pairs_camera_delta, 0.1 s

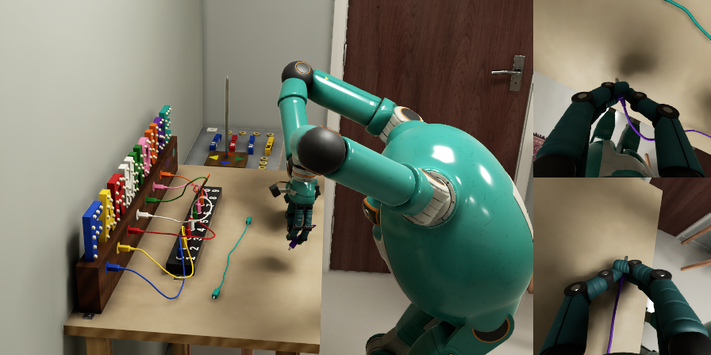R 102 60 2082, 6 38 92, 94 -34 8, 0, tips 0 -8 143, 12 -3 141, -12 12 147. L 67 142 1760, -15 95 28, -33 -32 89, 0, tips 0 9 145, 12 1 143, -12 -12 148. Base. Camera 1744, 3 -92 -39

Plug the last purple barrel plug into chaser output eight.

R: position x=-1 y=-33 z=-13 rotation rx=-1.7 ry=-0.3 rz=+1.9 thumb thumb_x=+0 thumb_y=+24 thumb_z=-15 index index_x=+0 index_y=-11 index_z=-7 middle middle_x=+0 middle_y=-30 middle_z=-16 | L: position x=-5 y=-13 z=+3 rotation rx=+1.4 ry=+0.5 rz=+1.4 thumb thumb_x=+0 thumb_y=-11 thumb_z=-5 index index_x=+0 index_y=+2 index_z=+0 middle middle_x=+0 middle_y=+20 middle_z=-9 | base forward=+0 left=+0 turn_left=+0.0
